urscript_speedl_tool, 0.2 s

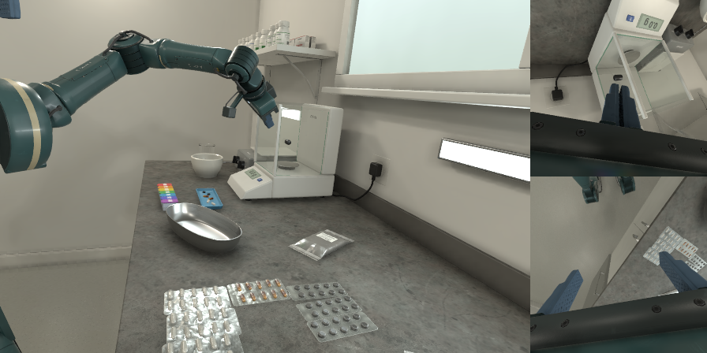R -297 -62 315, 0 100 0, 46 0 89, 110. L 16 86 895, 34 65 68, -55 -46 70, 2. Camera 350, 2 26 97, 100 -8 0

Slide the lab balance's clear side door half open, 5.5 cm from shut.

speedl(in_tool([0.000, 0.000, 0.000, 0.00, 0.00, 0.00]), a=5) # right
rq_move(0) # right
speedl(in_tool([-0.084, -0.011, 0.156, -0.32, -0.16, -0.38]), a=5) # left
rq_move(255) # left
